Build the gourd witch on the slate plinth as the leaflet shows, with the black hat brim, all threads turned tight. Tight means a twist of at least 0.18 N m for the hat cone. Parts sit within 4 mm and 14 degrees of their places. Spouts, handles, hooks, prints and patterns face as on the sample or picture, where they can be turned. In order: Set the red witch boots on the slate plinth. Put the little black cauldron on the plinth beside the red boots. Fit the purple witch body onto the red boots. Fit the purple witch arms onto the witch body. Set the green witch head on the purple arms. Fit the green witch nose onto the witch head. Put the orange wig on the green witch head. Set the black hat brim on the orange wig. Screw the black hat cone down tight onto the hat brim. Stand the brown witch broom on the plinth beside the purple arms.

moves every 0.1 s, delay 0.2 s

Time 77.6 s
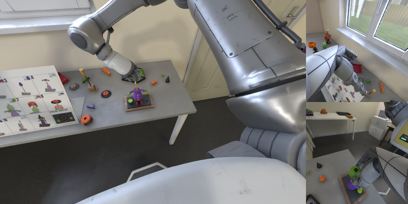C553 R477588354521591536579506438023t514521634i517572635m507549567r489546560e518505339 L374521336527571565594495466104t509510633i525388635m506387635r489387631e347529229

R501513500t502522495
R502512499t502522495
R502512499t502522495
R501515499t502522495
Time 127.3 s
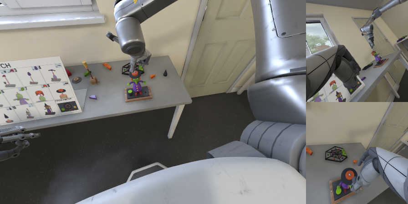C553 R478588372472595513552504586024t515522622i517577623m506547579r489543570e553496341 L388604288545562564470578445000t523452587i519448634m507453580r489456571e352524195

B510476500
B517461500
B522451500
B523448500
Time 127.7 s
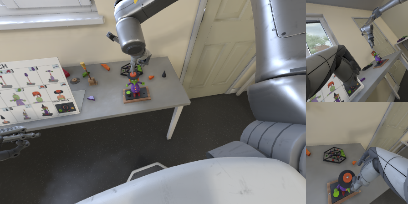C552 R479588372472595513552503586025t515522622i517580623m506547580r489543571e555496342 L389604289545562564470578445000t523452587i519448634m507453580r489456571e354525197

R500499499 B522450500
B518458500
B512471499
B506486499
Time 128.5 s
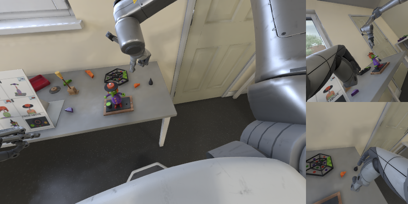C553 R478588371472595513551503586025t515522622i517580623m506547580r489543571e553496341 L388604288545562564470578445000t523452587i519448634m507453580r489456571e352524195

hold
hold
hold
hold
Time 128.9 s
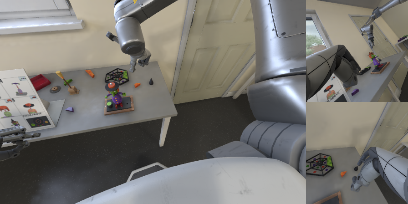C553 R478588372472595513552504586025t515522622i517580623m506547580r489543571e553496341 L388604288545562564470578445000t523452587i519448634m507453580r489456571e352524195

hold
hold
Ri500501502
Rt499495505i500507507m500501508
Rt496485511i502519512m499508531
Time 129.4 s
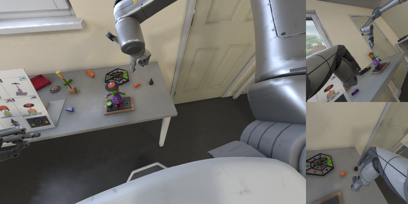C553 R478588372472595513552504586026t515522622i517581624m506547580r489543571e553496341 L388604288545562564470578445000t523452587i519448634m507453580r489456571e352524195

Rt495474511i504526509m499536550
Rt495475504i507521503m501556542
Ri503510500m501549521
Rt499493499i504503500m501526504
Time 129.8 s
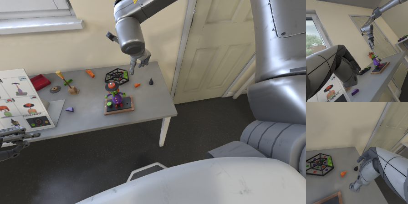C553 R478588372472595513552504586081t510497635i521608635m506580631r489543571e553496341 L388604288545562564470578445000t523452587i519448634m507453580r489456571e352524195

Ri503501500m500514500
hold
hold
R504504504499499499500t500503501i500497501m500495500
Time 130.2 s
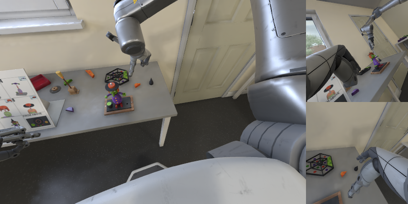C553 R478588372472595513552504586103t509490633i525612635m506611635r489543571e553496341 L388604288545562564470578445000t523452587i519448634m507453580r489456571e352524195

R508510509499497497500t501506501i500494500m500490500
R513519517498495494500t501509501i500491500m500488500
R516526523497493492500t501509500i500491499m500489500
R519532528497491491500i500491500m500490500
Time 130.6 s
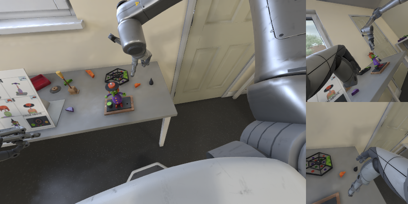C553 R480591374475596511549503587095t509494634i525606636m506604635r489543571e554497342 L388604288545562564470578445000t523452587i519448634m507453580r489456571e352524195

R521535530497490490500i500490500m500490500
R522536531497491489500t500502499i500489500m500489500
R521536530497491490500t501506500i500489500m500489500
R518535526498492491500t501509500i500490500m500495500
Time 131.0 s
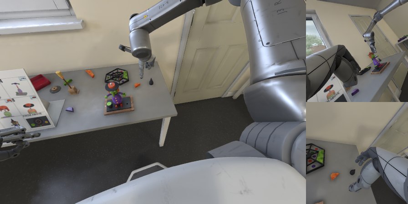C553 R488605385487599503538502592074t511502634i525594635m506591635r489543571e556505345 L388604288545562564470578445000t523452587i519448634m507453580r489456571e352524195

R515534520499493493500t502510500i500495500m500496500e492521508
R509527512500496496500t502510500i500497500e491517506
R505519505t500500499m500499500
R502510500t500503500i500496500m500497500r500500499
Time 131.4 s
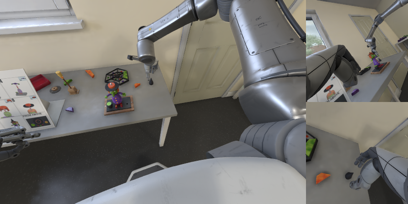C553 R495620395500600499528501596052t513514634i525583635m506582635r489543571e554516350 L388604288545562564470578445000t523452587i519448634m507453580r489456571e352524195

R502503499501500500500t500501500i500499500m501500500r500500501
R501499499t501506500r500500501
Rt500502500m500501500
R501500500t500501500
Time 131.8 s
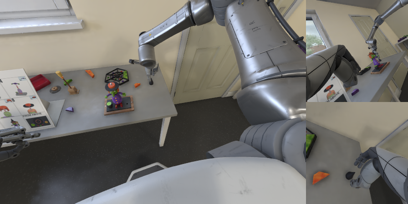C553 R495623396500600500528500596048t513516634i525581635m507581635r489543572e553518350 L388604288545562564470578445000t523452587i519448634m507453580r489456571e352524195

R501508500t500501500r500500499
R501516499t500502500
R500521499
R500521499t500502500
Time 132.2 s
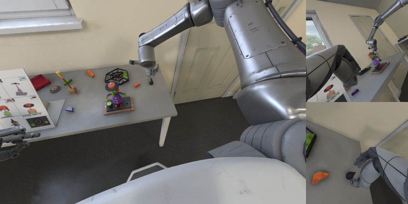C553 R495626396500600500528500596046t513518634i525581635m507581636r489543571e552520351 L388604288545562564470578445000t523452587i519448634m507453580r489456571e352524195

R501519499
R502516499
R501509499
hold
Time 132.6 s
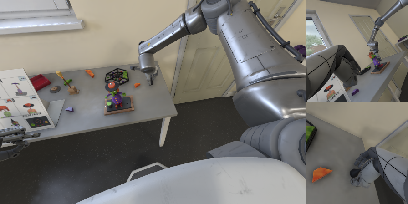C553 R495634396500600500528500596045t514520634i525581635m507581636r489543571e551524352 L388604288545562564470578445000t523452587i519448634m507453580r489456571e352524195

hold
hold
Rt500503500i500496500m500496500
Rt501504500i500495500m500495500
Rt501504500i500495500m500495500
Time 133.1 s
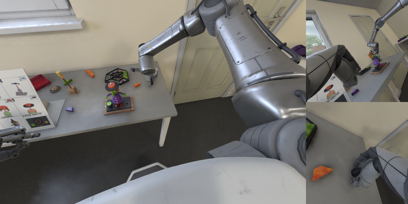C553 R495635396500600500528500596043t514521634i525580635m507580635r489543571e550526353 L388604288545562564470578445000t523452587i519448634m507453580r489456571e352524195

Rt501504500i500495500m500495500
Ri500495500m500495500
Rt501503500i500495500m500495500
R501500500t501503500i500495500m500495500
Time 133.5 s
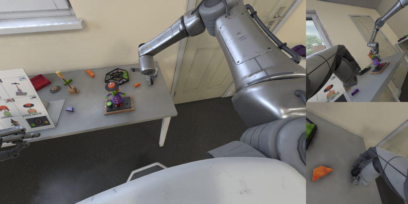C553 R495635396500600500528500596031t514526634i525573635m507573636r489543571e550526353 L388604288545562564470578445000t523452587i519448634m507453580r489456571e352524195

Rt501504500i500495500m500495500
Ri500495500m500494500
Rt500499500i500495500m500500499
Rt500501500i500499500m500498499
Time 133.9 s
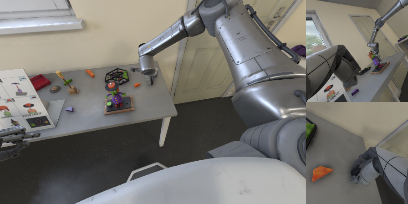C553 R495635396500600500528500596024t515527634i525567636m507569636r489543571e550526353 L388604288545562564470578445000t523452587i519448634m507453580r489456571e352524195

Rt501510498i500497499m500495498r500500499
Rt502517496i499495498m500492497r500500497
Rt501516496i499494497r500500497
Rt501515497i499493498m500492497r500500497
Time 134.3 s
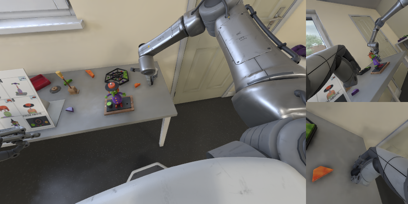C553 R495635396500600500528500596022t515528634i526566636m507568635r489543570e550526353 L388604288545562564470578445000t523452587i519448634m507453580r489456571e352524195

Rt501514497r500500497
Rt501515496r500500497
Rt501515496i499494498r500500497
Rt501515496r500501497
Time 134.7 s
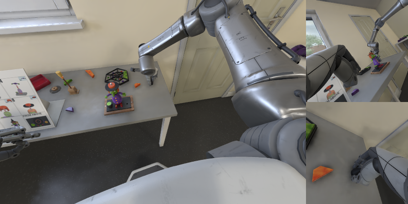C553 R495635396500600500528500596021t515529634i526565635m507568635r489543566e550526353 L388604288545562564470578445000t523452587i519448634m507453580r489456571e352524195

R501494499t501514496r500501497
R500487498t501514496
R497475495500499500500t501514496r500501498
R491465490500498500500t501514497
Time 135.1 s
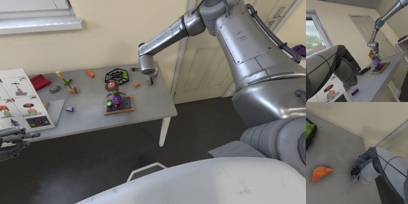C553 R495633396500600500528500596021t515529634i526565635m507568635r489544562e551525352 L388604288545562564470578445000t523452587i519448634m507453580r489456571e352524195

R485458484500497500500t501514497r500501499
R481455480500496500500t502516496m499491497r500502499
R478455477500495500500t502518495i498493497m499490496e493469489
R477456476500495500500t502520495i498492497m499489496
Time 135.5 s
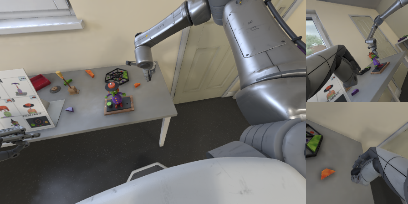C553 R489618390500600500524500597021t515529634i526565635m507568636r489546560e551514349 L388604288545562564470578445000t523452587i519448634m507453580r489456571e352524195

R476457475499495500500t502521494i498491497
R475458474499495500500t502520494
R473461472499495500500t502520494
R471464470500495500500t502520494
